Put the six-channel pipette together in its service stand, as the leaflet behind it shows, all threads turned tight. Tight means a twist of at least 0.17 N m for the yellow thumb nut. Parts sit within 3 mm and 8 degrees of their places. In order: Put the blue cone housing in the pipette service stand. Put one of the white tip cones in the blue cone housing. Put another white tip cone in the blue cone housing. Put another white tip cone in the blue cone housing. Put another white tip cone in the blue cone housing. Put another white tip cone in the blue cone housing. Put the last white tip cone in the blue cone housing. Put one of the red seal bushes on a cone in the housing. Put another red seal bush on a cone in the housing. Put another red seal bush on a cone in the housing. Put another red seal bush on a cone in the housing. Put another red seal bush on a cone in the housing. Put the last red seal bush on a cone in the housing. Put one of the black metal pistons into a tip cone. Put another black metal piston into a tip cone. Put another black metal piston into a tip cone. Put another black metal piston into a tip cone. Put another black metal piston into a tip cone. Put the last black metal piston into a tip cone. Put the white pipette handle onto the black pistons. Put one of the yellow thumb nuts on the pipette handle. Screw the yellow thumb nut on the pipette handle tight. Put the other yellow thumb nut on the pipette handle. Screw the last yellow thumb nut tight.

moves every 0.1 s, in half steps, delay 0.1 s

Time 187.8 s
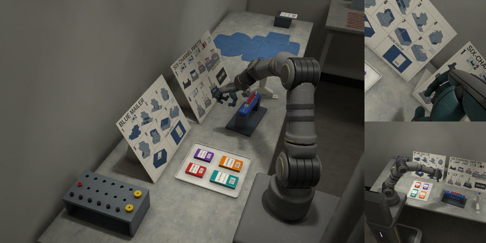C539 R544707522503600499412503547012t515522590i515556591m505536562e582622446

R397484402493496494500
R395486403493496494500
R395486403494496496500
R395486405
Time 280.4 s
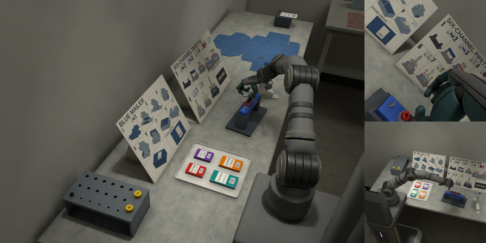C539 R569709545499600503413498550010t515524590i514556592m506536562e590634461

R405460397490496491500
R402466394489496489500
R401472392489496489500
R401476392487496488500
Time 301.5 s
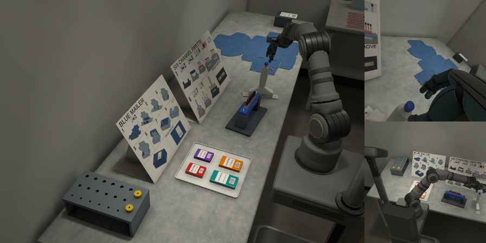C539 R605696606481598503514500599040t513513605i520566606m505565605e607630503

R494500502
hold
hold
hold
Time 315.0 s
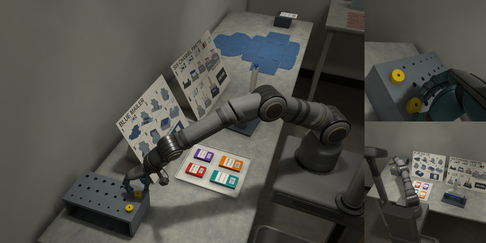C539 R468723427500600500400500507032t513517604i520561605m506562606e565649448

R501518504t500504500i500497500m500496500
Rt500506500i500495500m500494500
Rt500506500i500495500m500494500
R501500502t500505500i500494500m500494500
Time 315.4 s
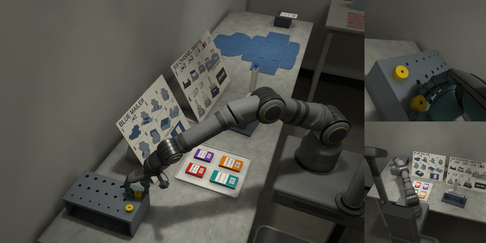C539 R468726427500600500400500507026t513520605i520559605m506558606e565650448

Rt500504500i500494500m500494500
Rt500499500i500499500m500494500
Rt500502499i500498499m500498499
Rt501508498i499496499m500497498
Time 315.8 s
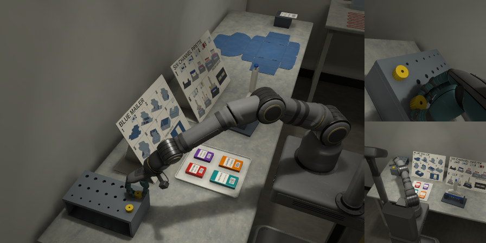C539 R468726427500600500400500507019t512522605i520555606m506553606e565650448

Rt501513496i499494498m499495497
Rt501511497
Ri499494498
R501480502
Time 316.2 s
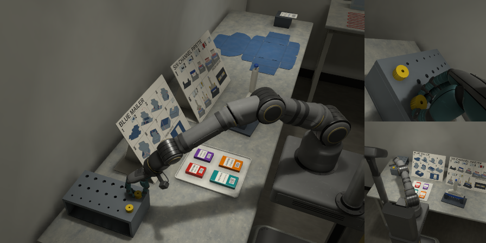C539 R468726427500600500400500507017t512524604i520555605m505553605e565650448

R501448502t501511497i499493498
R504418511500498500500
R514400525499496498500
R526400548499494496500m500494498
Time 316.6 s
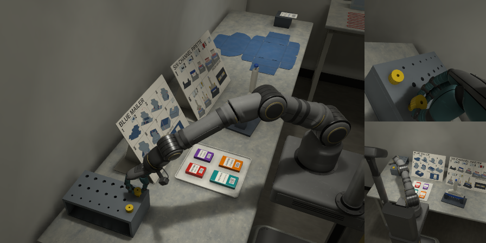C539 R468718428500600500400500507017t512524604i520554605m505552605e567645450

R545410575500492496500
R558428598500492494500t502512497
R568444613500490494500
R571458623501490491500
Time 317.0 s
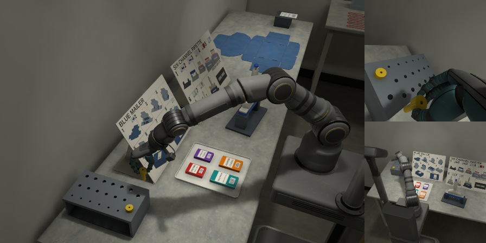C539 R475704439502600500400502503017t512524604i520554605m505552605e575633460

R571466627501490491500
R571472627500490489500
R569474628500490489500
R569476628500488489500e555476563
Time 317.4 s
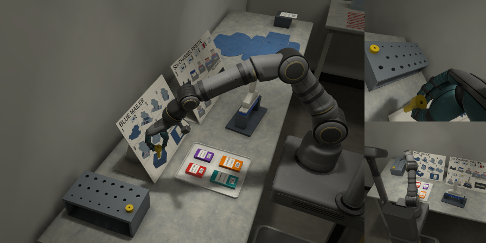C539 R486698460507600500400507497017t513524604i520554605m505552605e585625471

R569476628499488492500
R572476629499490492500
R572478629500490494500
R571480627502490493500
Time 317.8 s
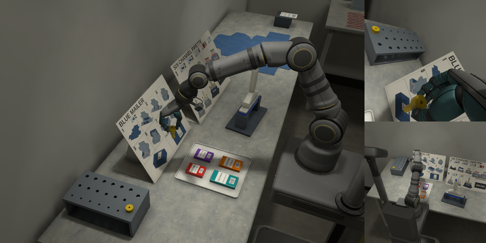C539 R498695480511599501401512491017t513524604i520554605m505552605e594622479

R571480627502488493500
R573482628500488496500
R573482628499490498500
R575484628499490498500
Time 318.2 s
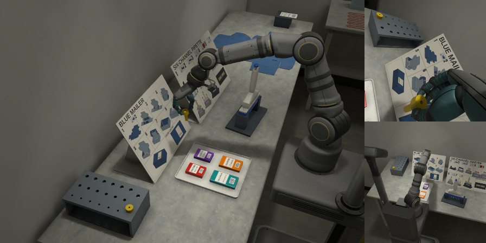C539 R509692501514599502402514485017t513524604i520554605m505552605e600621485

R575484626500490500500
R577486625500490500500
R578488624501490502500
R580488624499488503500
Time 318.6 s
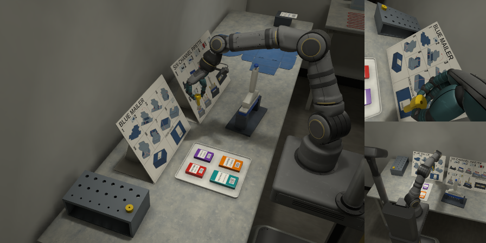C539 R521689522514599503403514479017t513524604i520554605m505552605e605622491

R582490623500488504500
R586490622498488507500
R588492621498490507500
R589492618498490507500
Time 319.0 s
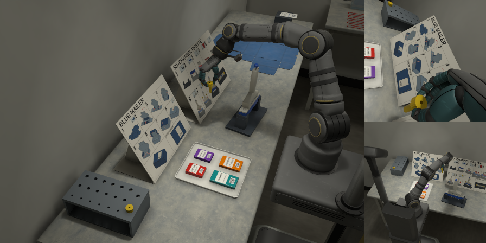C539 R534687542511599503404511473017t513524604i520554605m505552605e610626499

R589494618498490507500
R592496615496490508500
R595498612497490510500
R604506596496490508500
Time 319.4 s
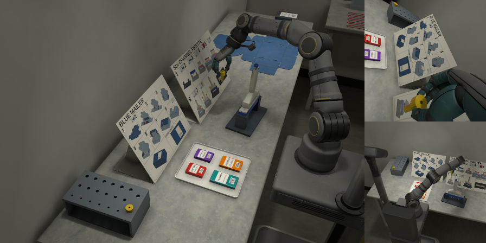C539 R549686561506600502406506467017t513524604i520554605m505552605e614634509

R615520574498490507500
R625536549498492505500e558528525
R631550530500492504500
R626560517500494504500
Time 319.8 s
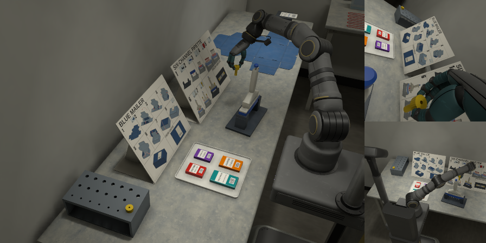C539 R567690573502600500407502462017t513524604i520554605m505552605e621639514

R615570511499494503500
R594576506t500512497i499492498m500495498
R568578505500496500500
R541564502
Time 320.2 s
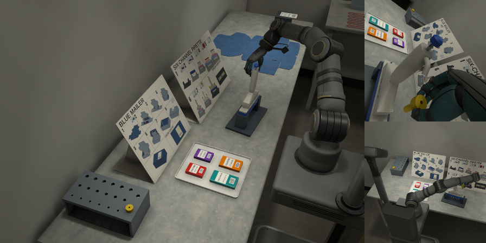C539 R585701575500600500409500459017t512524604i520554605m505552605e630642515

R522540501500498500500
hold
R502506499
hold
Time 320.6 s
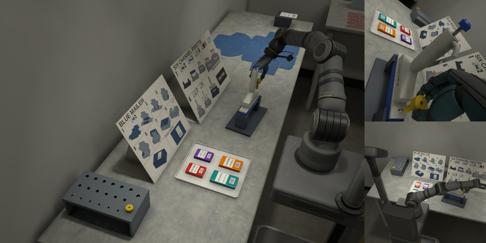C539 R589708576500600500409500459016t511524604i521553605m505552605e631643516

Rt503513496
hold
hold
R497500499
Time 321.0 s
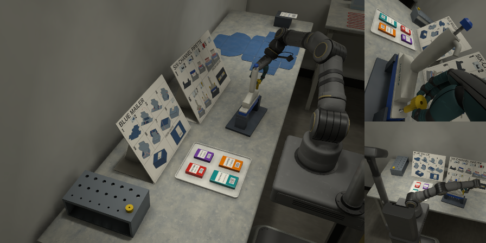C539 R589708576500600500409500459016t512524604i521554605m505552605e631643516

R497500497
hold
hold
hold
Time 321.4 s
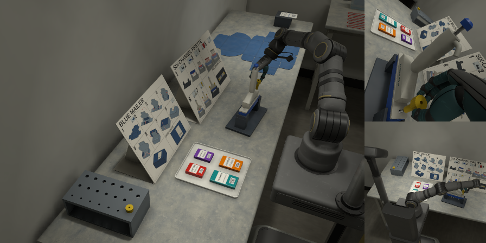C539 R589708575500600500409500459016t512524604i521554605m505552605e631643516

hold
R498502501
R500506500498500501500
R500510500
R500514500
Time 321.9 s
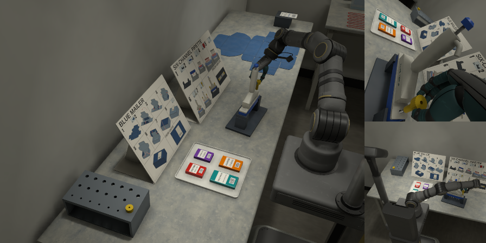C539 R589709575499600499409499459016t512524604i521554605m505552605e631643516

R500514500
R500514500
R500512500
R499512498
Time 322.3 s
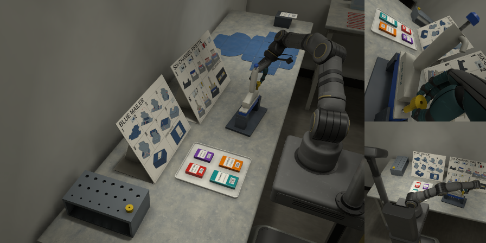C539 R589711575499600499409499459016t512524604i521554605m505552605e632644517

R501512497502498499500
R501510497
hold
R499502498501500497500
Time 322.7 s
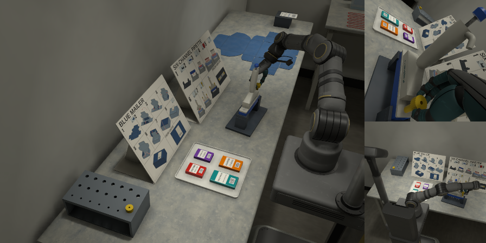C539 R589713575499600500409499458016t512524604i521554605m505552605e632644517

hold
hold
R500500500500500500500t503512497i498492498
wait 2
R498502501500540500500t504515496i498491497m500494498
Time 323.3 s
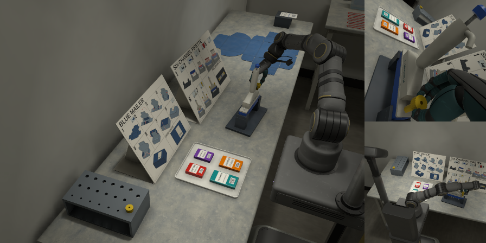C539 R589713575500600500409500458017t512524604i520554606m505552605e632644517

R498502501500580500500t504523492i498487495m500491496
R499500498500612500500t504524491m500490496
R501500497500626500500t504525491
R501500497500630500500
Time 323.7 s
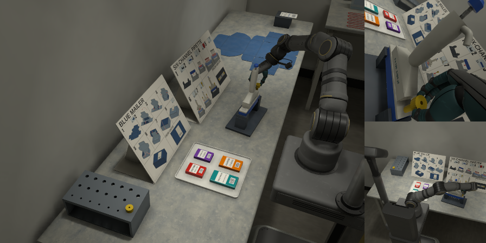C539 R589713575500600500400500498016t511524604i520553605m506552605e634634508

R501500497500632500500
R499500498500630500500
R499502498500624500500t507525490m499489495
R499500498501590502500
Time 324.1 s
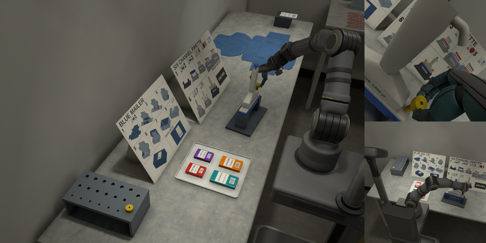C539 R589713575501600500424501565016t510524604i520553605m506552605e627623496

R499500498501552502500t506519494i498490497m499492497
Rt502506499i499496499m500497499
R497500499500498500500t499499500i500499500m500501500
R497502499499456498500t499498500i500501500
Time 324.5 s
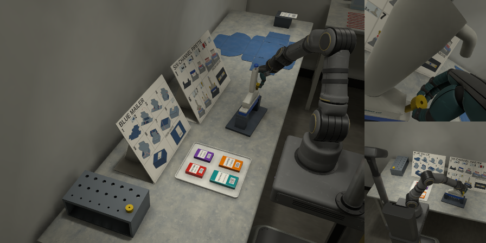C539 R590713575500600500447500585017t511524604i520554605m506553606e623621493

R497502499500410500500t499498500i500501500m500502500
R497500499500376500500t500498500i500502500m500502500
R498496501501358502500t500495500i500505500m500507500
R500496500501354504500t501495500i500506499m500507499
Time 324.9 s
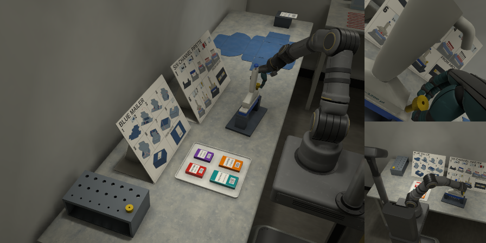C539 R589714575501600499414501551022t510521604i520556606m506556606e632627502

R503498501501354502500t502497500i500504500m500505499
R503500501501354502500m500501500
R502500499500352500500
R502500499499352498500t501500500
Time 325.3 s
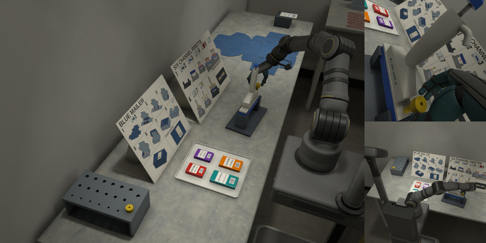C539 R589713575500600501404500471031t512517604i520561606m506561605e632643516

R502500499499362498500
R501502497497400499500
hold
Rt500501500
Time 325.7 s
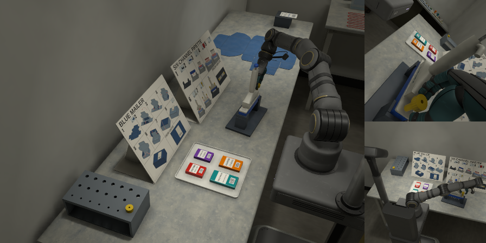C539 R589713575499600501446500416031t513517604i520561606m506561606e621659524

R499498498499494498500
hold
hold
hold
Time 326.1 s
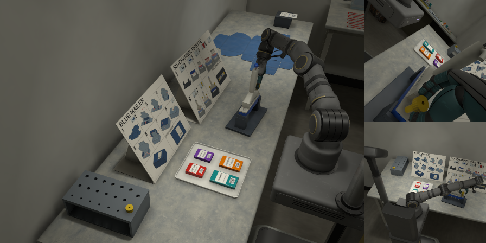C539 R589713575500600500450500413030t513518604i520561606m506561606e620660524

R497498499t500505500i500493500m500494500
R496498500t500511500i500489500m500489500
Rt500506499i499496499m499497499
R498498501500506500500t500499500i499497500m500498500
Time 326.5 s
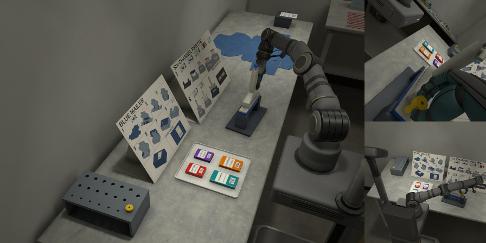C539 R589713575500600500450500413019t513523605i521554606m506555606e620660524

R498498501500544500500t501508498i499494499m499495498
R498498501502590499500t502517495i499490497m500490496
R500498500500626500500t502518494
R499498498500642500500t502519493i498490496m500491496
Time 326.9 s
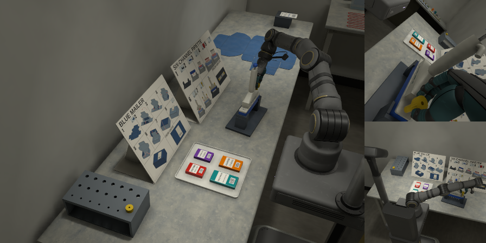C539 R589713575501600501422501437017t513524604i521553605m506553605e628650520

R501498497498648501500t502521493i498489496m499490496
R501498497500648500500t503523492i497488496m499489496
R501498497500650500500m499489495
R501498497500648500500t504523491
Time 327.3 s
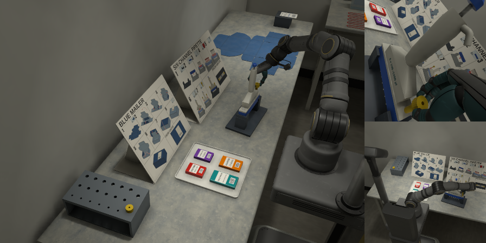C539 R589713575501600500401501515016t512524604i520553605m505553605e634632507

R501500497500648500500i498488496
R501500497502640499500
R502498499503602501500
R498496501503558501500t503517494i499491497m500492497
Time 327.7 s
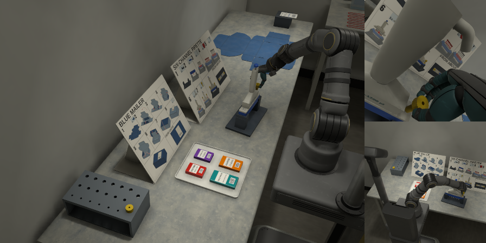C539 R589713575501600499439502579016t512525604i520553605m505553605e625622495

Rt501506499i499497499m500497499
R498498501500500500500t500499500i499500500m500501500
R498500501500456500500t500499500i499501500
R498498501500410500500t500499500i500502500m500501500
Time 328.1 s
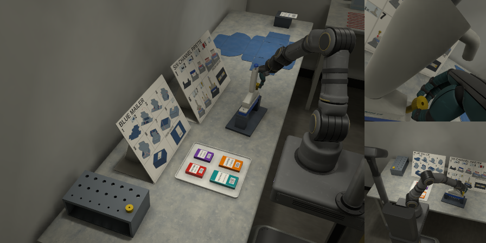C539 R589713575501600499442501582020t511522604i520554606m504555605e624621494

R498498501501374502500t500498500i500502500m500502500
R501496502501358502500t500495500i500506500m500505500
R501496502501354504500t501495500
R501498502501352502500t501496500m501503500
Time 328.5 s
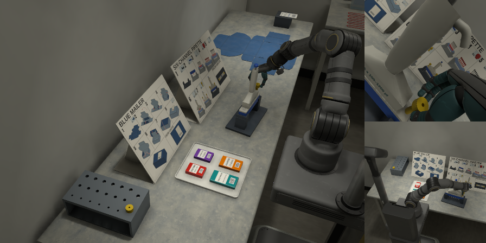C539 R589713575501600500402501522029t512518604i520559606m504559605e634631505

R502500499499352503500t501499500
R504502499498354501500t500501500
R504502499499354498500
R502502499499362498500t500501500
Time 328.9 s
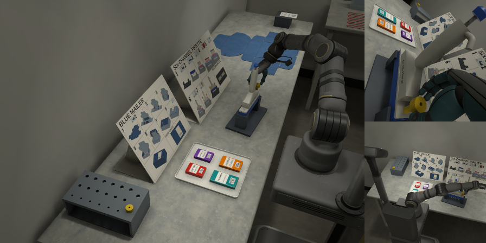C539 R589713575500600501418500443030t513518604i520561606m505560605e630649519

R499500498497400499500
R499500496497444499500t500503500i500496500m500497500
Rt500508500i500491500m500491500
Rt500503500i500497500m500499500
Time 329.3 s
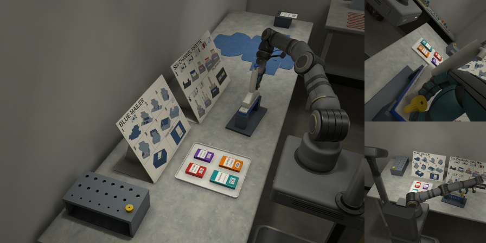C539 R589713575500600500450500414024t513521604i520557606m505557606e620660524

Rt501510498i499496499m500496498
R497498499499506498500t502517494i499494497m500494496
R497498499500544500500t502523492i499490497m499490496
R497498499502590499500i499491497
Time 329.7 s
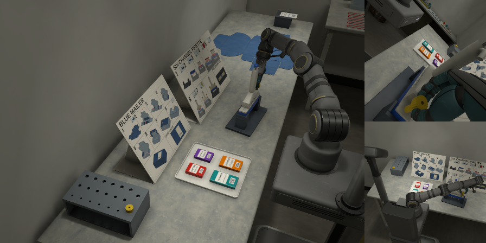C539 R589713575500600500446500416017t512524604i520554605m505554604e621659524

R499496498502626499500t503522492i499489497m499491497
R499498496500642500500t503522492m500491497
R499498496498648501500
R499498498499650503500
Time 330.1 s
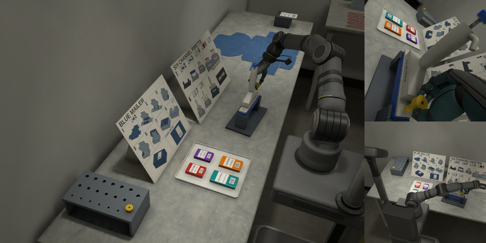C539 R589713575501600500404501473016t512524604i520553605m505553604e634641514

R501498497501650502500
R501500497500650500500
R501500497500648500500
R501500497500640500500
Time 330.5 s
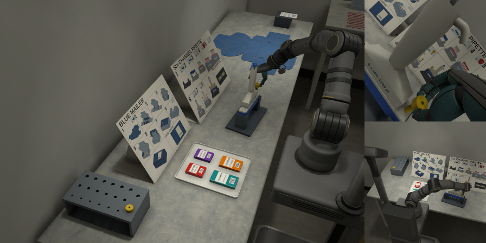C539 R589713575501600499415501553016t511524604i521553605m505553604e632626500

R499498498503604501500t506523491
R497496499503560501500t505519494i498492497m500492497
Rt502507498i499497499m500497499
R497498499500506500500t499499500i501500500m500501500
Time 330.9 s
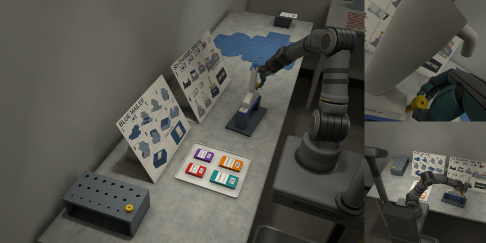C539 R589713575500600500447500585017t511524604i520554605m506554605e623621493

R497498499500488500500t499499500i500501500
R498500501500472500500t500498500i500501500m500501500
R498500501500460500500t500498500i500502500m500502500
R500498500500456500500t500496500i500505500m500505500
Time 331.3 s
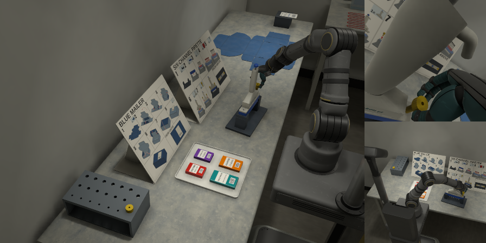C539 R589713575500600499437501578022t511521604i521556605m505556605e626622495

R500498500500454500500t501496500m500506500
R500498500500452500500m500503500
R498500501500430500500t502499500
R498500501500400500500
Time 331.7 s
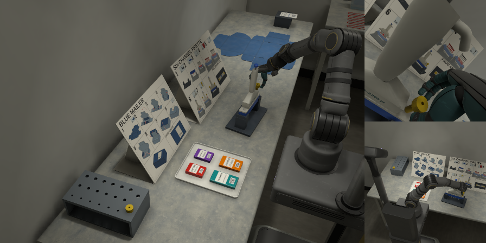C539 R589713575501600500418501557030t512518604i521560605m505561605e632625499

R499500503501374502500
R501500502501360502500
R503500501498356501500
R502500499498354501500
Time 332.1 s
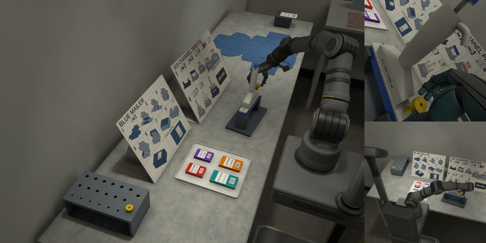C539 R589713575500600501401500487030t513518604i521560605m505560605e635638512

R502500499497354499500
R502500499499356498500
R501500497499386498500
R500500496497432499500
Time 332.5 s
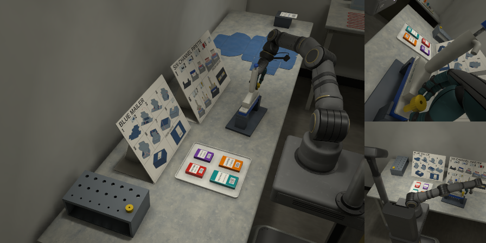C539 R589713575500600501439501420030t513518604i521560605m505560605e623657523

hold
hold
hold
hold
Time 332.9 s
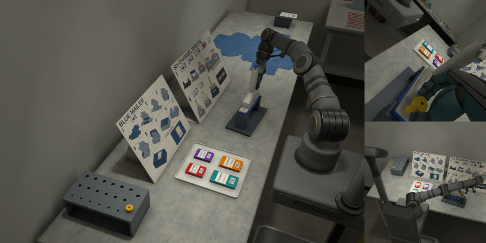C539 R589713575500600500450500413030t513518604i521560605m505560605e620661524

R497500499t500503500i499496500m500497500
Rt500509500i499491500m500491500
R498500501t500502500i499499500m500499500
R498500501500506500500t501510498i499496499m500496499
R498500501502544499500t502517495i499493498m500494497
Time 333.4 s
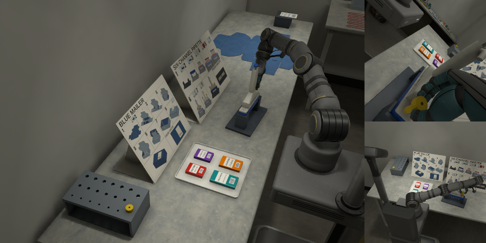C539 R589713575500600500450500413022t513522604i520556605m505556605e620661524

R498498501502590499500t502523492i499489497m499490496
R497498499502624499500
R499498498501642502500t502522492i498488496m499490496
R499498496499646503500
